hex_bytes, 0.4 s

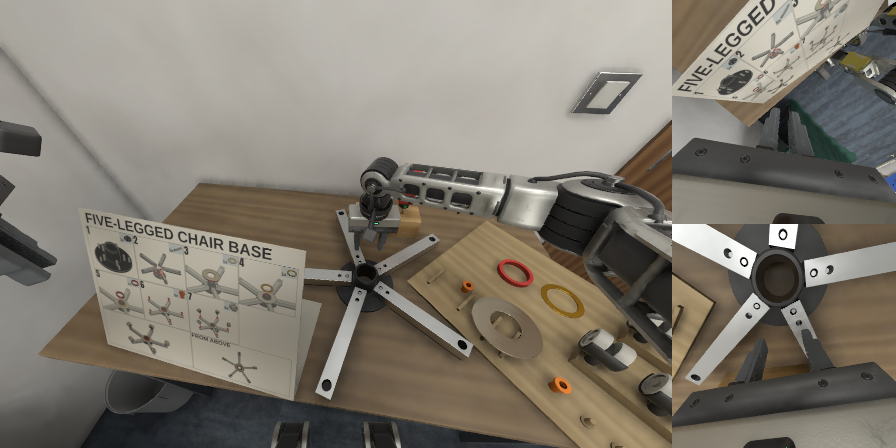R 84 455 363, 0 100 1, -100 0 2, 49. L -360 228 149, 1 100 0, 46 0 -89, 14. Base. Head 0 46. Camera 528, 0 72 69, 100 0 0

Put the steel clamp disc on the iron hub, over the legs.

9784427EB80380BF8C8F1800800800800800800DF6800800800800800
